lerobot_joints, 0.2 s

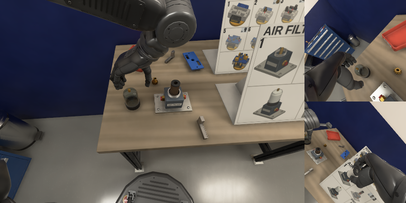R joints 121 53 -55 93 98 -105 18, 460 -260 1169, 0 0 -100, 87 50 0, 21, tips 15 29 124, 20 66 125, 4 64 125, -12 59 122, -28 61 109. L joints 143 13 -121 105 116 -100 160, 430 119 943, 0 0 -100, -6 -100 0, 65, tips 15 -7 124, 21 -87 126, 4 -87 125, -13 -86 121, -27 -87 109. Torso joints 174. Base. Head 9 45. Camera 158 12 1243, 56 11 -82, 15 -99 -3
{"right_j1.pos": 121.4, "right_j2.pos": 52.6, "right_j3.pos": -55.2, "right_j4.pos": 93.3, "right_j5.pos": 98.0, "right_j6.pos": -104.5, "right_j7.pos": 17.5, "right_grip.pos": 22, "right_thumb_x.pos": 14.8, "right_thumb_y.pos": 28.7, "right_thumb_z.pos": 123.8, "right_index_x.pos": 20.4, "right_index_y.pos": 65.5, "right_index_z.pos": 125.3, "right_middle_x.pos": 4.2, "right_middle_y.pos": 64.0, "right_middle_z.pos": 125.0, "right_ring_x.pos": -12.4, "right_ring_y.pos": 59.3, "right_ring_z.pos": 121.9, "right_little_x.pos": -27.9, "right_little_y.pos": 61.1, "right_little_z.pos": 109.1, "left_j1.pos": 142.5, "left_j2.pos": 12.5, "left_j3.pos": -121.2, "left_j4.pos": 105.1, "left_j5.pos": 115.9, "left_j6.pos": -99.8, "left_j7.pos": 160.4, "left_grip.pos": 68, "left_thumb_x.pos": 15.5, "left_thumb_y.pos": -6.8, "left_thumb_z.pos": 124.4, "left_index_x.pos": 20.9, "left_index_y.pos": -86.9, "left_index_z.pos": 125.6, "left_middle_x.pos": 3.9, "left_middle_y.pos": -86.7, "left_middle_z.pos": 125.2, "left_ring_x.pos": -12.7, "left_ring_y.pos": -86.1, "left_ring_z.pos": 121.1, "left_little_x.pos": -27.4, "left_little_y.pos": -87.3, "left_little_z.pos": 109.3, "t1.pos": 174.4, "forward.pos": 0.0, "left.pos": 0.0, "turn_left.pos": 0.0, "pan.pos": 8.9, "tilt.pos": 45.3}

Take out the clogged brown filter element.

{"right_j1.pos": 121.5, "right_j2.pos": 52.6, "right_j3.pos": -55.2, "right_j4.pos": 93.2, "right_j5.pos": 98.0, "right_j6.pos": -104.6, "right_j7.pos": 17.5, "right_grip.pos": 7, "right_thumb_x.pos": 17.9, "right_thumb_y.pos": 54.8, "right_thumb_z.pos": 113.8, "right_index_x.pos": 19.8, "right_index_y.pos": 44.6, "right_index_z.pos": 117.4, "right_middle_x.pos": 4.3, "right_middle_y.pos": 56.6, "right_middle_z.pos": 121.9, "right_ring_x.pos": -12.5, "right_ring_y.pos": 59.3, "right_ring_z.pos": 121.9, "right_little_x.pos": -27.9, "right_little_y.pos": 61.1, "right_little_z.pos": 109.2, "left_j1.pos": 142.1, "left_j2.pos": 3.7, "left_j3.pos": -118.5, "left_j4.pos": 94.5, "left_j5.pos": 120.0, "left_j6.pos": -102.7, "left_j7.pos": 158.7, "left_grip.pos": 66, "left_thumb_x.pos": 15.4, "left_thumb_y.pos": -7.8, "left_thumb_z.pos": 124.4, "left_index_x.pos": 20.7, "left_index_y.pos": -86.4, "left_index_z.pos": 125.6, "left_middle_x.pos": 3.9, "left_middle_y.pos": -86.2, "left_middle_z.pos": 125.0, "left_ring_x.pos": -12.7, "left_ring_y.pos": -86.3, "left_ring_z.pos": 121.1, "left_little_x.pos": -27.6, "left_little_y.pos": -88.3, "left_little_z.pos": 109.3, "t1.pos": 173.9, "forward.pos": 0.0, "left.pos": -0.1, "turn_left.pos": 0.0, "pan.pos": 8.9, "tilt.pos": 45.3}
